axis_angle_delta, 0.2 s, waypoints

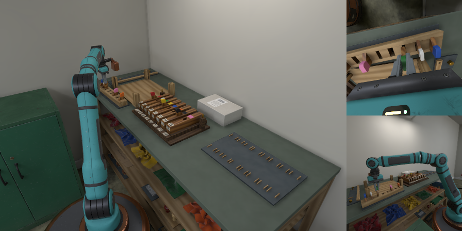R 381 766 969, 7 3 -100, -11 99 2, 10. Base. Camera -12 -847 1610, 45 73 -51, 85 -53 -1

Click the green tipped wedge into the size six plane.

position: 0.5 0.1 0.0; rotation: -0.07 1.00 0.01 4.2; gripper: 0.0
base: 0.0 0.0 0.0
